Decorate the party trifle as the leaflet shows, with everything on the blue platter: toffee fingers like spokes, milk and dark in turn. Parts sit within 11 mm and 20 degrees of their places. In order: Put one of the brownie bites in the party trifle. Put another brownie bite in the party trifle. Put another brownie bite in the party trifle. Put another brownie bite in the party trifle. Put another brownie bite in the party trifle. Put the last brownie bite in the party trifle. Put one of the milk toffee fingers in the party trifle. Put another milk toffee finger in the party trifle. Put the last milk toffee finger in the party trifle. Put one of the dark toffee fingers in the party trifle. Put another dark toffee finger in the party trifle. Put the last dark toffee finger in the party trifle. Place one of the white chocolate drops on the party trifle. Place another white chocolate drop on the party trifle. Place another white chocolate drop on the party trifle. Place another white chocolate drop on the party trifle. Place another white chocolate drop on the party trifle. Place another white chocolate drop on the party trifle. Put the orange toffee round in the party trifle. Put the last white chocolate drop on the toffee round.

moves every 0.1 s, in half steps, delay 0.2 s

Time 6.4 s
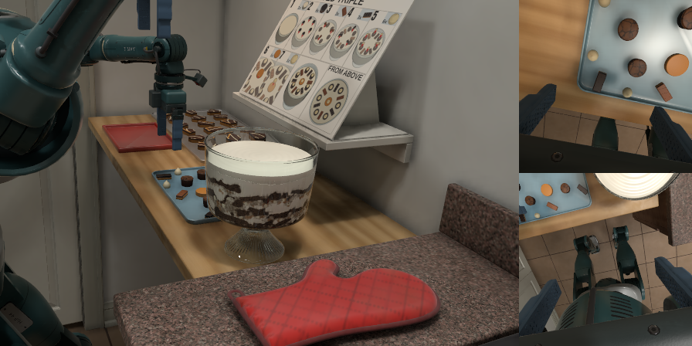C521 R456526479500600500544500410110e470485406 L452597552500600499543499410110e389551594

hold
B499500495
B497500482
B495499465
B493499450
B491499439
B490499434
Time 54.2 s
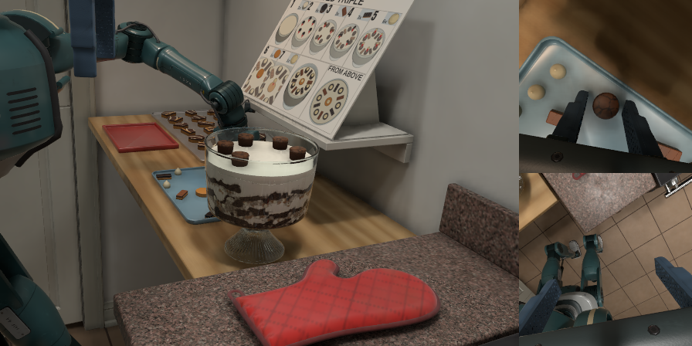C521 R457526396500600500510500401110e421507339 L499618560525593527574499433041e424544584

hold
L500500500
L501500498500500500497
L500500500
L500500500500500500497
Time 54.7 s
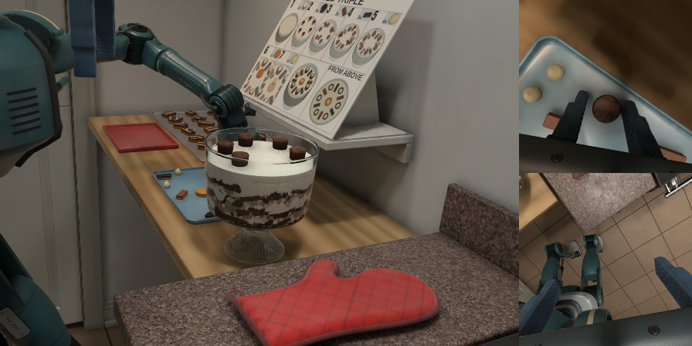C521 R457526396500600500510500401110e421507339 L499619560525593527574499433038e424545584

hold
L500500500500500500497
hold
L500500500500500500497
hold
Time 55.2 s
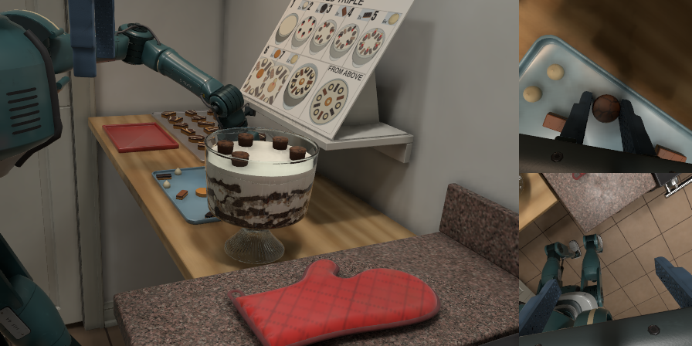C521 R457526396500600500510500401110e421507339 L499619560525593527574499433032e424545584

L500500500500500500497
hold
L500500500500500500497
hold
L500500500500500500497
hold
L500500500500500500497
L500498500500500500496
L498492499500500500509
L496484499500500500509
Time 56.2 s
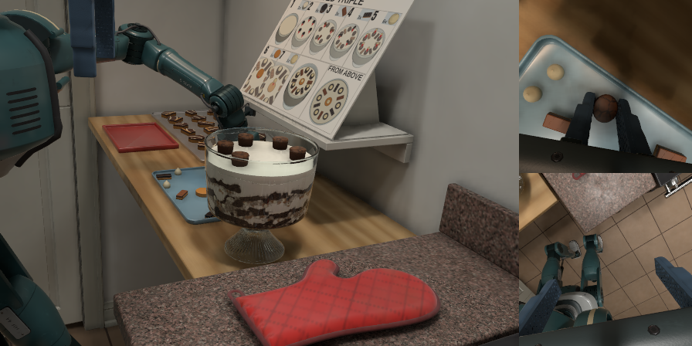C521 R457526396500600500510500401110e421507339 L499619560525593527574499433025e424545584

L495470496
L492460493
L483458476500498500500
L477458461502494501500
L479450449503492499500
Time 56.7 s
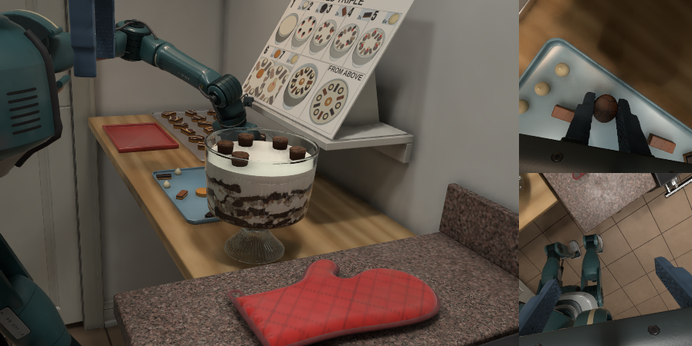C521 R457526396500600500510500401110e421507339 L497611558525593527575499434025e423542585

L487438441500490500500
L493430437500488500500
L499422431502486501500e543460467
L503420426502484501500e548454459
L508420426500482500500
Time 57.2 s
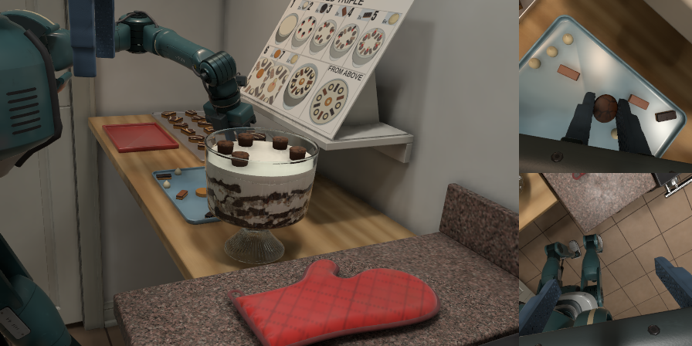C521 R457526396500600500510500401110e421507339 L494594542523592531581499441025e430535580

L512422425500482500500
L515422422500480500500
L517426419500480500500e550454427
L518432415499480502500e541438417
L520438411499480502500e533426405
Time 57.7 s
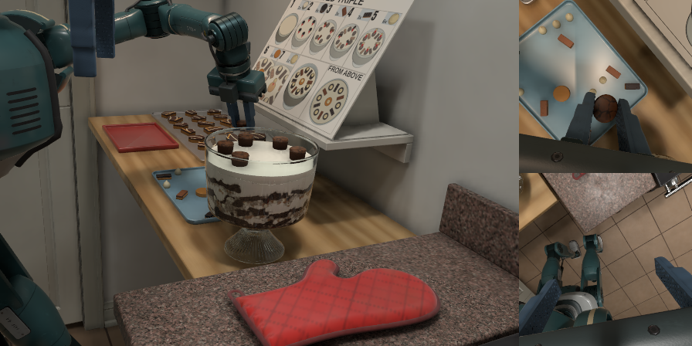C521 R457526396500600500510500401110e421507339 L497573521517592535590500457025e443524564

L521444407498480499500e525430398
L523454402499480497500e523446393
L524464400498482499500e524468389
L526476396500482500500e521478381
L526486394500482500500e517492375
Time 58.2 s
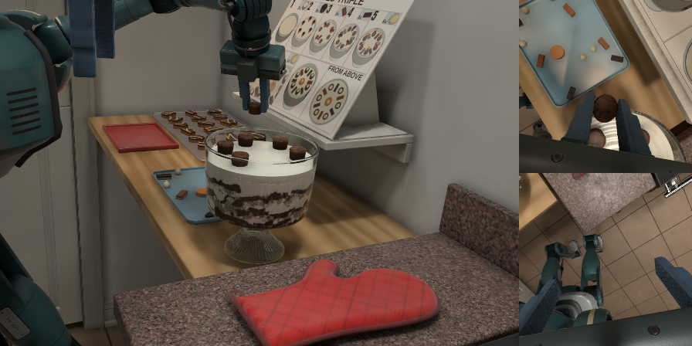C521 R457526396500600500510500401110e421507339 L503559496510593536597500474025e451508536

L526496396499484497500
L524506400498488499500
L522514412498490499500
L520524422500490500500
L515532439501492498500
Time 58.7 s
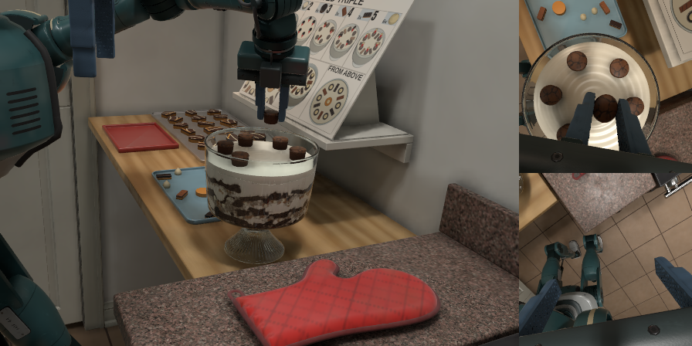C521 R457526396500600500510500401110e421507339 L509559469504593537599500488025e455512504

L511540455
L506544479499498497500
L502546494
L502538501
L502528501
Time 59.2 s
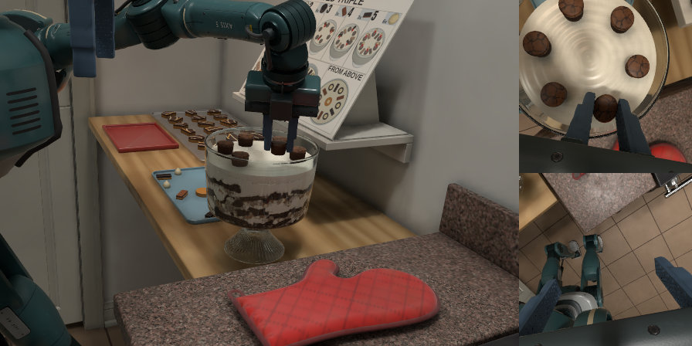C521 R457526396500600500510500401110e421507339 L511569459504593537600499492025e456522492

L500516500
L500508500
hold
hold
L500500500499500502511
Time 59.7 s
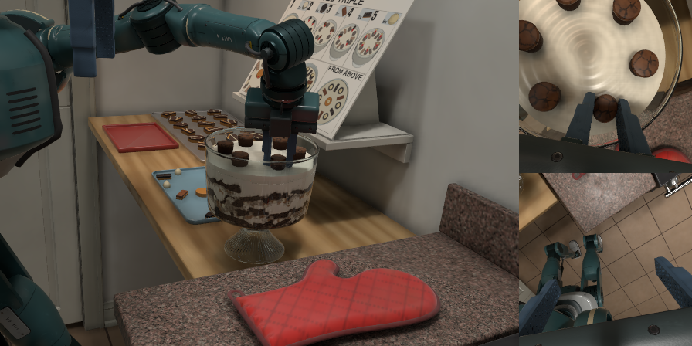C521 R457526396500600500510500401110e421507339 L512573459504593537600499492025e457523493

hold
L500502500500500500500
hold
L500498500
L500490500
L497482501
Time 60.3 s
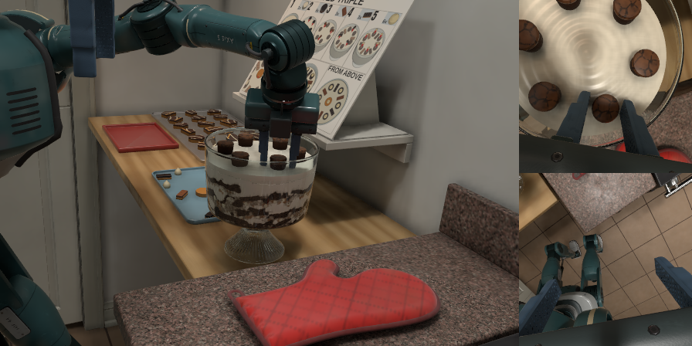C521 R457526396500600500510500401110e421507339 L512574459503593537600500492036e457523493

L497470501
L499460504
L496458520500502500500
L490462541500506500506
L485470565497510501500
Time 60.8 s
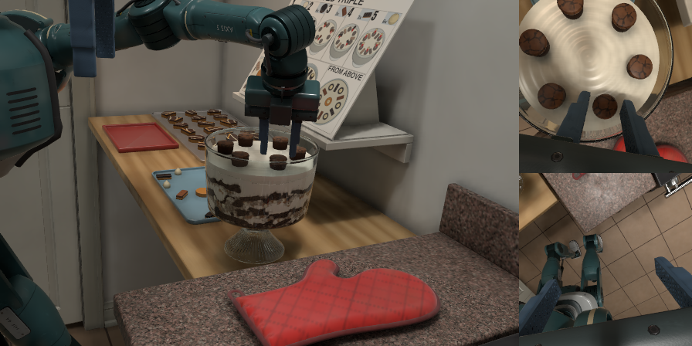C521 R457526396500600500510500401110e421507339 L511567460503593537600499492036e456519494

L482476579496512500500
L478486590496514500500
L475492597495516502500e482468622
L474502604495518502500e476478622
L474510606495520502500e470490619
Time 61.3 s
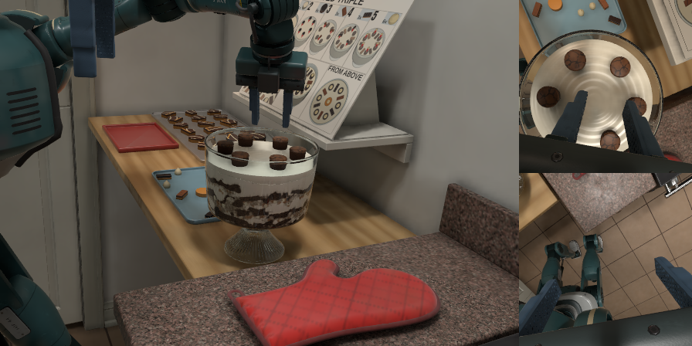C521 R457526396500600501510501401110e421507339 L506560479507594534598499481042e454509523

L472520603494522504500
L473528601494522504500
L474538599494522504500
L475546596494522504500
L477554592494524504500
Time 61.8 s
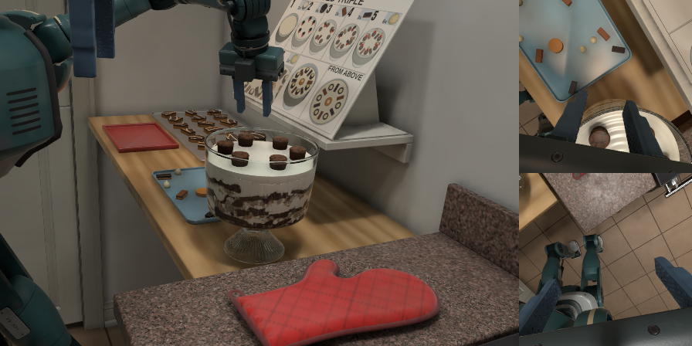C521 R457526396500600501510501401110e421507339 L499565507511596526593499462042e444510554

L478560590494524504500e448538583
L477564586494524504500
L478568584494522504500
L479570580496522505500
L480572578496522505500
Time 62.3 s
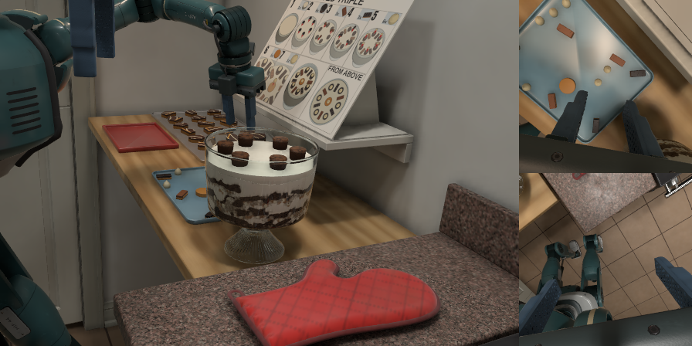C521 R457526396500600501510501401110e421507339 L493580531513597518582500443042e430522576

L482576574496520505500
L481576570496518505500
L483572566497516503500
L485566561497514503500e463528522
L488558553497512503500e473520515
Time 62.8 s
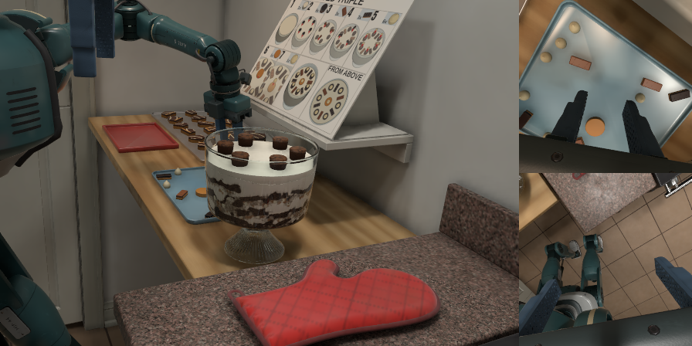C521 R457526396500600501510501401110e421507339 L488600551512599511570500429042e418534586

L490546541499510502500e481516510
L493528523e490510505
L499508508500502500500
hold
hold
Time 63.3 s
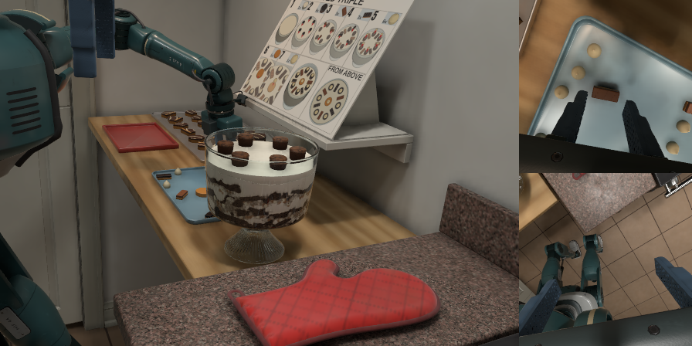C521 R457526396500600500510500400110e421507339 L485612562511599509563500423042e413537588

L501520498
L503538499500498500500
L502540501
L502526501
L500514500
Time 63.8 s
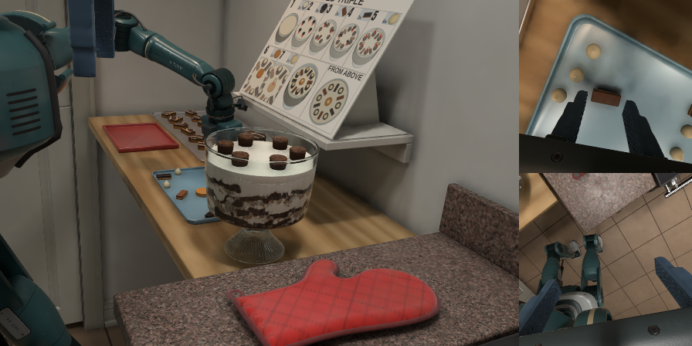C521 R457526396500600500510500401110e421507339 L486617562511599509564500423042e415539588

L500508500
hold
hold
L500498500500500500490
L500500500
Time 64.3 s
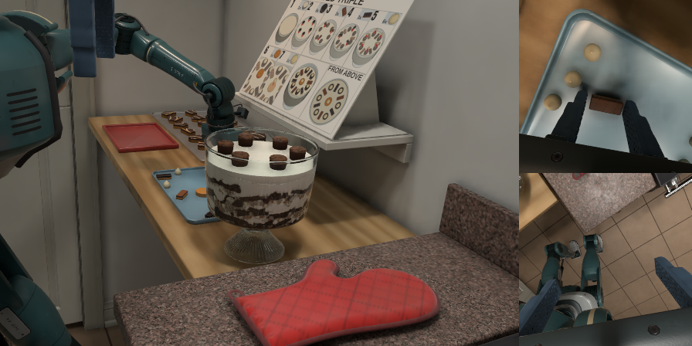C521 R457526396500600500510500401110e421507339 L486620562511599509564500423042e416540588

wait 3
L500502500500500500497
hold
hold
L500492500
L497482501
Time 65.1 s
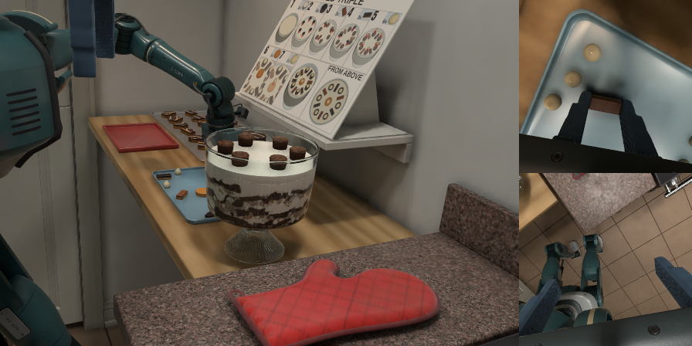C521 R457526396500600501510500401110e421507339 L486620562511599509564500423034e416540588

L498468499
L497458497
L501446486
L505438476500498500500
L510432463500496500500e514472491
